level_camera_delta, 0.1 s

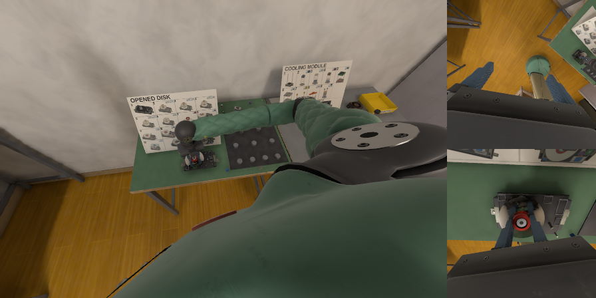R -145 711 394, 0 100 0, 91 0 41, 34. L -677 128 87, 0 100 0, 85 0 52, 110. Base. Head -32 58. Camera 770, 0 85 53, 100 -1 0

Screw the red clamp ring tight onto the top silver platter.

R501500500500558500492 L500500500 B500500500 E501500
